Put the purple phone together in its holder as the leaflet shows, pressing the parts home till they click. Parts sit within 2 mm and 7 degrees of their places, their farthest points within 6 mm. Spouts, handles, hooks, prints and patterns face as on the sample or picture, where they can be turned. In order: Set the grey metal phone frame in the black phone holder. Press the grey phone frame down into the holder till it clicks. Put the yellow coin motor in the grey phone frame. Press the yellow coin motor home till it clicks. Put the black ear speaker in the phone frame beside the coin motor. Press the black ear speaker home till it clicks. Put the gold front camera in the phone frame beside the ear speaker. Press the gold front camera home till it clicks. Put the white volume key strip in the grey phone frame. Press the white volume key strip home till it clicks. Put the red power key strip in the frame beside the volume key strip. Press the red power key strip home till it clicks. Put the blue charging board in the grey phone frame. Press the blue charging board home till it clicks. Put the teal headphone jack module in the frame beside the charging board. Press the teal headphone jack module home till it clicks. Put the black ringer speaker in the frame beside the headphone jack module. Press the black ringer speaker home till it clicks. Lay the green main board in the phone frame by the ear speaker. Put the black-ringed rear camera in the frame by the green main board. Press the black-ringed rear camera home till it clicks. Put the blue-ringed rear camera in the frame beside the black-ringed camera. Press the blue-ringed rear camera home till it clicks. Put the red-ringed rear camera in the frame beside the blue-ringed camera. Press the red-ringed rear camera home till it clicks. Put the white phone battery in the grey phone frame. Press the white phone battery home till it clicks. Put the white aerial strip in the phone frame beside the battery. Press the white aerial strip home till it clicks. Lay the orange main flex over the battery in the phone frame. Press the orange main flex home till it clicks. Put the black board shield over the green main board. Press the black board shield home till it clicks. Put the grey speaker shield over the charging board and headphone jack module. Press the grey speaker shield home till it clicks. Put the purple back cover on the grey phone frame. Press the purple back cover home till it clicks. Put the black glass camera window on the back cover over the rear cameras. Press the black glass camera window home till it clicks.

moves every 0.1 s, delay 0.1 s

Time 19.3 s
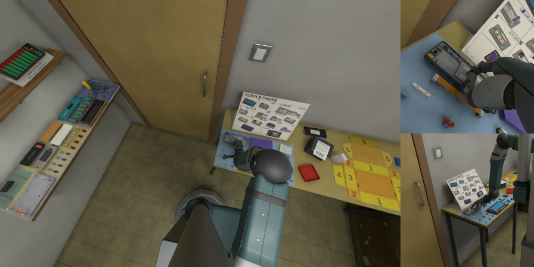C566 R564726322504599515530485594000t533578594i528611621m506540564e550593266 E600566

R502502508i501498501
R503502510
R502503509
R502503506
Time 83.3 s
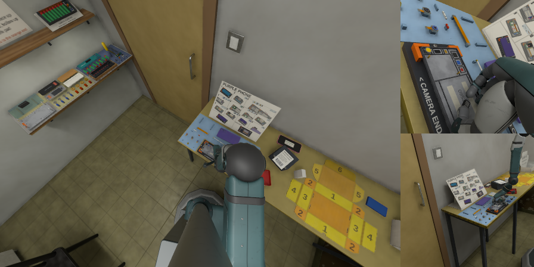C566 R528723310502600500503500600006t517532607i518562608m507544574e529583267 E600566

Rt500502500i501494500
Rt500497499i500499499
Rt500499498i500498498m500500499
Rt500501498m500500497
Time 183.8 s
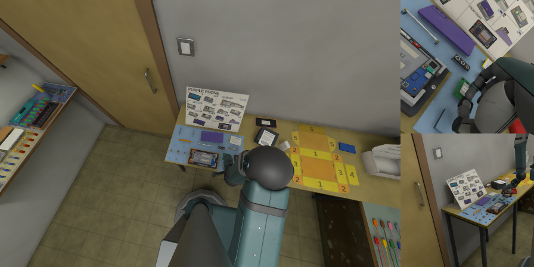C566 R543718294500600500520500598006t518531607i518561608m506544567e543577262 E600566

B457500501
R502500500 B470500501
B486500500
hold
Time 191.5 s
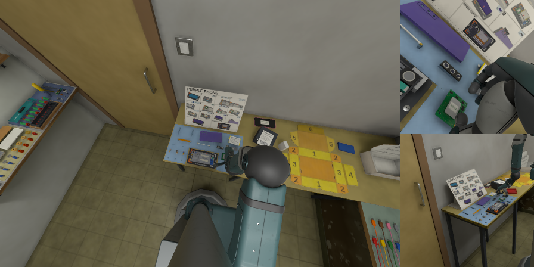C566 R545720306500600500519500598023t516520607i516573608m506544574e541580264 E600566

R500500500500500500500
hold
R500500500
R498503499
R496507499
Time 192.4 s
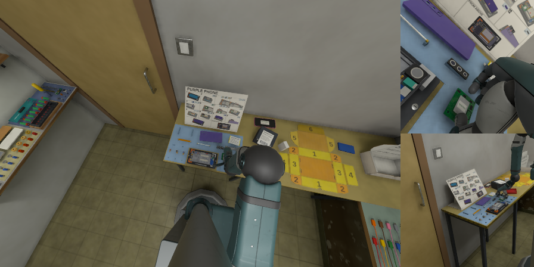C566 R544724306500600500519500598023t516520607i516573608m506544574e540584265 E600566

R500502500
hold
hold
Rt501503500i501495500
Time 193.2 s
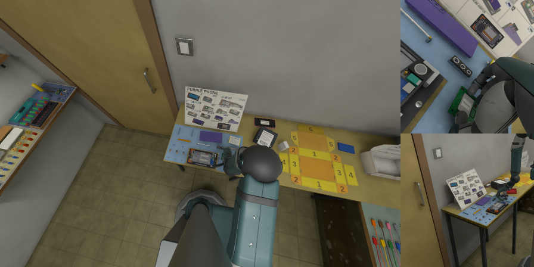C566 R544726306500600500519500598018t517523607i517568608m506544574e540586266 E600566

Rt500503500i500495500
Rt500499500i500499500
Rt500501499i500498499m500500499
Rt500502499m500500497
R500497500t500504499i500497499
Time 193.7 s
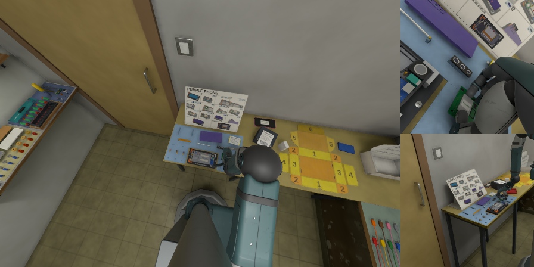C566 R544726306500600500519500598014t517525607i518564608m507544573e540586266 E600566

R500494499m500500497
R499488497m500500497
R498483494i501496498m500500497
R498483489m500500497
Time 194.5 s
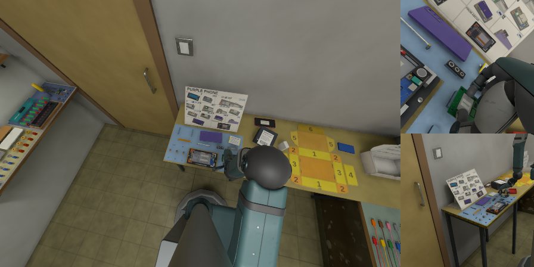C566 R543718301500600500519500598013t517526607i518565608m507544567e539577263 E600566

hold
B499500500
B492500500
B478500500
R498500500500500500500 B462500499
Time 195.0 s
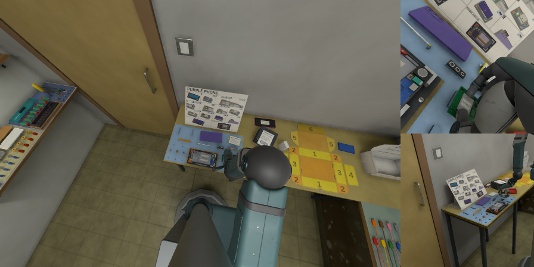C566 R542718301500600500519500598013t517526607i518565608m507544567e539577263 E600566

B451500499
B445500499
B444500499
B448500499
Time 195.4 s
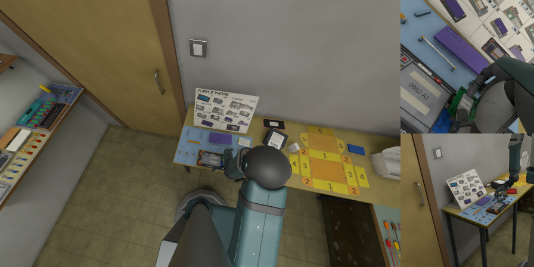C566 R543718301500600500519500598013t517526607i518565608m507544567e540577263 E600566

B457500500
B470500500
B486500500
hold
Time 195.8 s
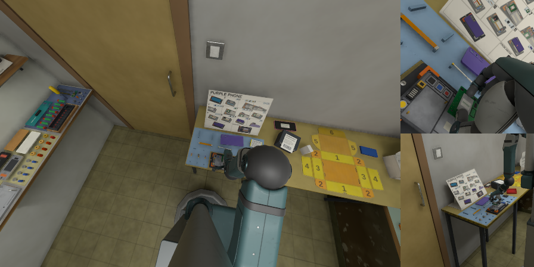C566 R544718301500600500519500598013t517526607i518565608m507544567e541577263 E600566

hold
hold
hold
hold
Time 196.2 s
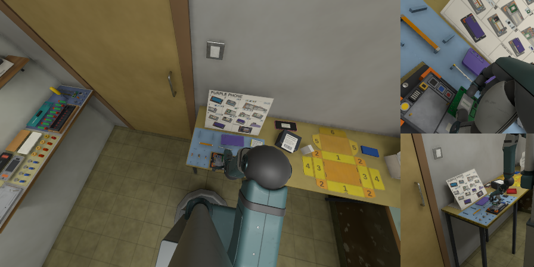C566 R543718301500600500519500598013t517526607i518565608m507544567e539577263 E600566

hold
R489501494501500502500
R477502489501500503500
R476505488501500504500
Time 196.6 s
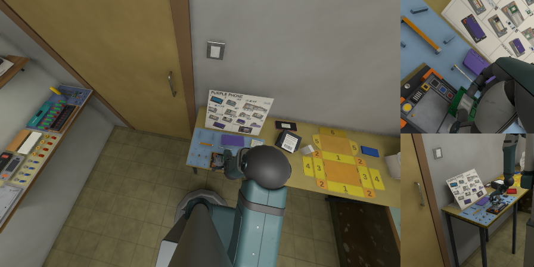C566 R541718300499600500519500598013t517526607i518565608m507544567e538577263 E600566

R481507490501500503500
R489505494501500502500
hold
hold
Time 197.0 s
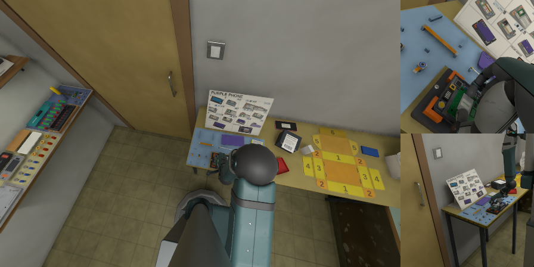C566 R533720296495600502519499598013t517526607i518565608m507544567e534580265 E600566

hold
R500503500
R500506500
R500507499500501501500
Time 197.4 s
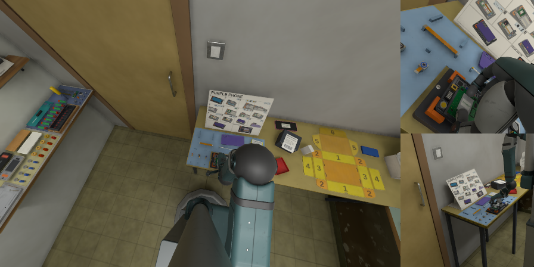C566 R533721296494600502519499598013t517526607i518565608m507544567e534580265 E600566

R500506500t500501499i500496499
Rt500501500i500499500
Rt500499500i500501500
R500500500t499497500i500504500
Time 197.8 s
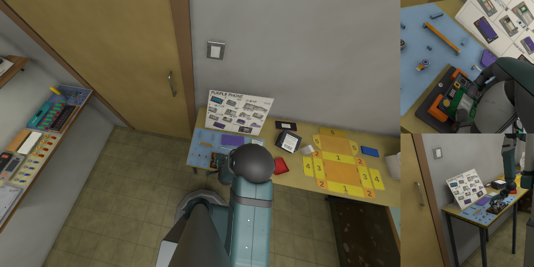C566 R533723296494600502520499598014t517526607i517565608m507544567e534582266 E600566

Rt499495500i499505500
Rt500498500i500504500m500500502
Rt500499500
Ri500501500
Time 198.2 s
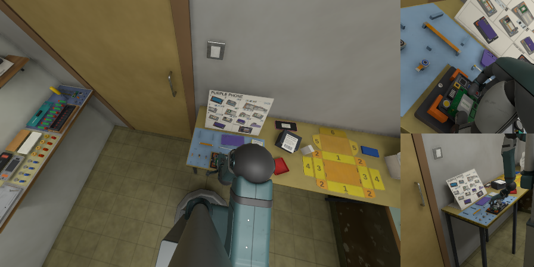C566 R533723296494600502520499598019t517523607i517570608m507544568e534582266 E600566

hold
R500497499
R500495499
R500496500m500500501
Rm500500503
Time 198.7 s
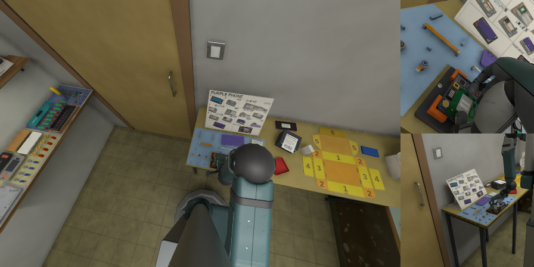C566 R533722296494600502520499598019t517523607i517571608m507544569e534581265 E600566

Rm500500504
Rm500500504
R500499500500499499500t501505500i501495500
R500493503499495496500
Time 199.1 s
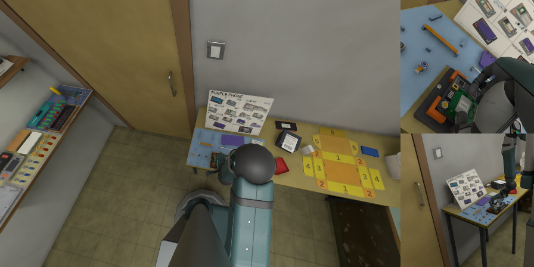C566 R533721296494600502520499598019t517523607i517571608m507544573e534581265 E600566

R500487506498491494500i500496500
R500490505498493495500t500499499i500499499
Rt500500499i500497499m500500499
R500499500t500501500i500499500m500500501
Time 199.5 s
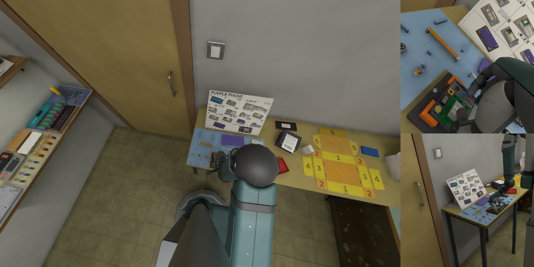C566 R533718298500600500511500599013t518527607i518566608m507544574e533577264 E600566

Rt499500500i500498500m499500500
Rt499500500i500501500m500500501 B499500500
Rt500501500 B492500500
B479500500
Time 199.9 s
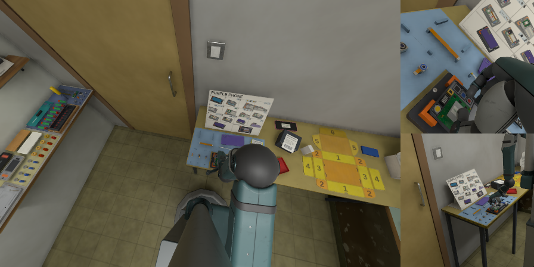C566 R533718298500600500511500599012t517527606i518564608m506543574e533577264 E600566

B463500499
B451500499
B443500499
B441500499
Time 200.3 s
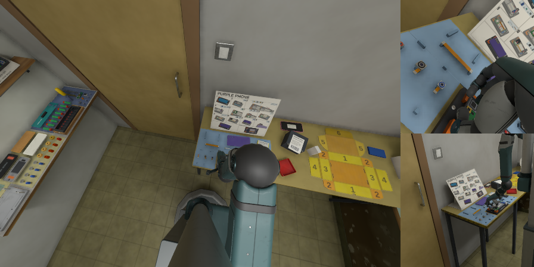C566 R533718298500600500511500599011t517528606i518565607m507544574e533577264 E600566

B444500498
B451500498
B462500499
B475500500
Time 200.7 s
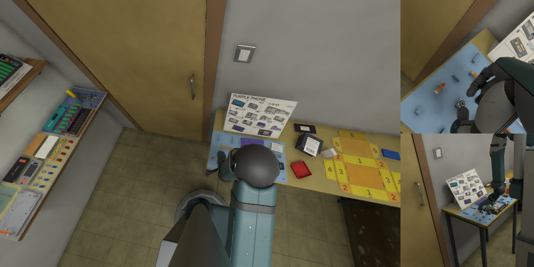C566 R534718298500600500511500599011t517528606i518565607m507544574e534577263 E600566

hold
hold
hold
hold
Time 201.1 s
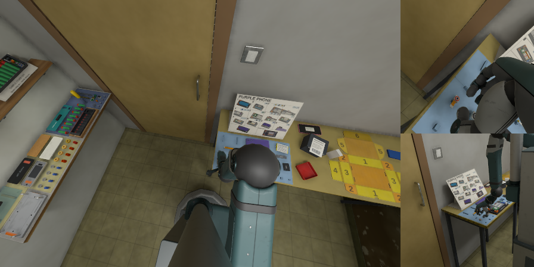C566 R533718298500600500511500599011t517528606i518565607m507544574e534577263 E600566

hold
hold
hold
R509500502500502500500
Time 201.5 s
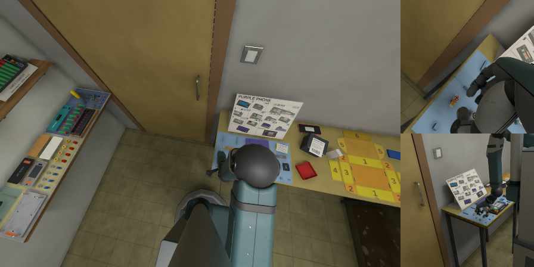C566 R533718298500600500511500599011t517528606i518565607m507544574e533577264 E600566

R517501505500503499500
R523502506500504499500
R525503506500504499500
R520505504500503499500
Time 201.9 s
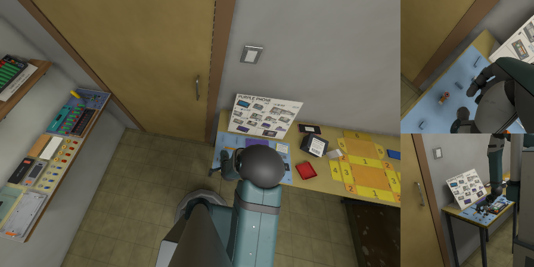C566 R539718300501600500515500599011t517528606i518565607m507544574e537577263 E600566

R515506503500502499500
R508505502
R503502500500501500500
R501500500
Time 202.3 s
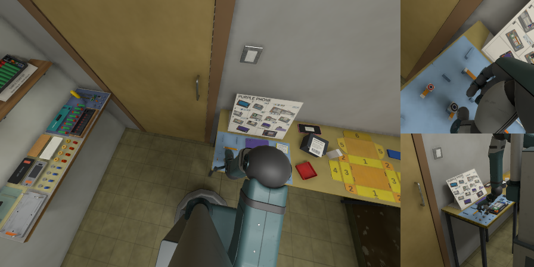C566 R545720301502600499518500598011t517528606i518565607m507544574e541580263 E600566

hold
hold
hold
R497503499
R495506499
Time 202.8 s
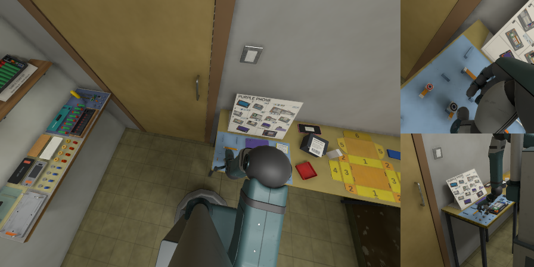C566 R546720301502600499519500598011t517528606i518565607m507544574e541580264 E600566

R495510499500500500500
R496512499
R498509500501500500500
R499506500
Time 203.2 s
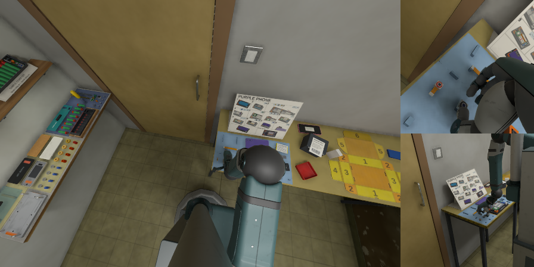C566 R544725301501600499518500598011t517528606i518565607m507544574e541583265 E600566

hold
hold
Rt500505500i500495500
hold
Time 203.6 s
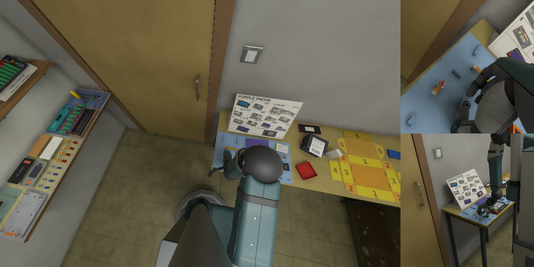C566 R544726301501600500518500598011t517528606i518565607m507544574e541585266 E600566

Ri500495500
Ri500495500
Rt500501500i500495500
Rt500502500i500495500
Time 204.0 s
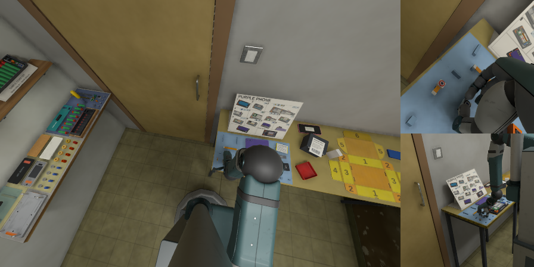C566 R544726301501600500518500598003t517533607i518559608m507544574e541585266 E600566

Rt500499499i500499499m500500499
Rt501501498i501498498m500500497
hold
R500498500t500504499i500497499m500500497
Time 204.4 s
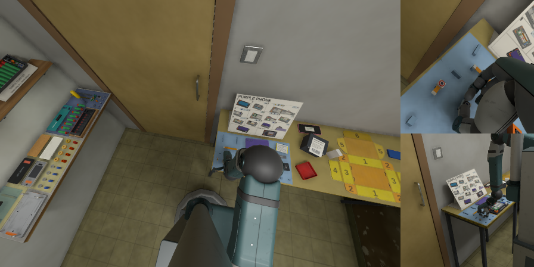C566 R544726301501600500518500598003t518533606i519558608m507544573e541585266 E600566

R500495500t500503499i500497499m500500497
R500490500m500500497
R500485500m500500497
R500484500m500500497
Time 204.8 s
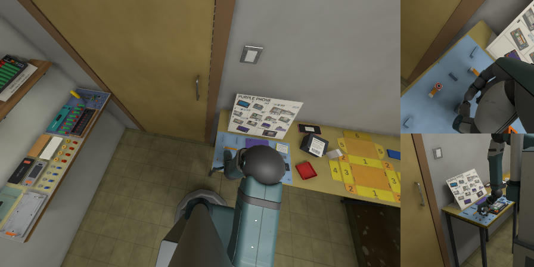C566 R544723301501600500518499598002t518533606i518558608m507544569e540583265 E600566

R500485501
R500491501
hold
hold
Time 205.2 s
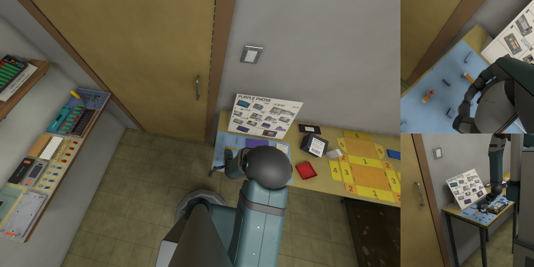C566 R544718302501600500518500598002t518533606i518558608m507544566e540577263 E600566

B501500500
B510500500
B525500500
B539500499
R503500499500501501500 B548500499
